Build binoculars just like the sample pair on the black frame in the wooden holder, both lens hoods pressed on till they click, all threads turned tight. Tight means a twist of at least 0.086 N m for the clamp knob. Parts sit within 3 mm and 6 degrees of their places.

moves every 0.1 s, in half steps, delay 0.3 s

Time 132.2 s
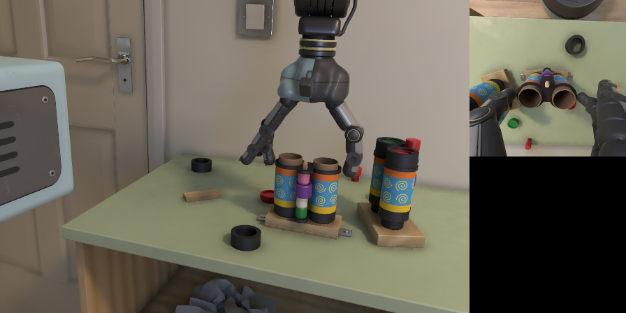C518 R535558436499600500406499534119t500425676i530603674m500568678r470600673e517403361

R502450502t500506500m500488500
R504446506t500510500m500489500
R510450516502500500500t500511500m500489500
R517462526502498500500t500510500m500489500
R527478537502496498500t500509500m500488500
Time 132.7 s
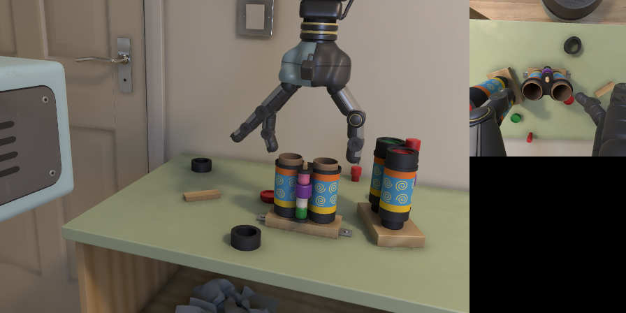C518 R535550436499600500406499534115t500424676i530622660m500563678r470624658e515399358

R536494553504496498500t500509500m500488500
R540506563506496498500t500509500m500488500
R544514567506496498500t500510500m500489500
R544520567508494498500t500510500m500489500
R544524569508494496500t500510500m500495500
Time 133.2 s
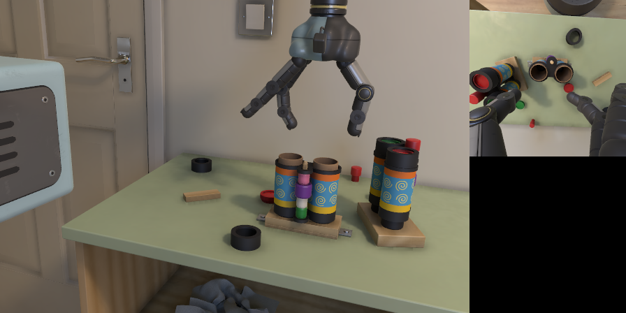C518 R540542444500600502405500532084t500438676i530622659m500546678r470625657e515399358

R544526567508494496500t500510500m500495500
R544526567508494496500t500511500m500496500
R544530567510494498500t500511499
R544530567510494498500t500512499
R542532567510494496500t500504500
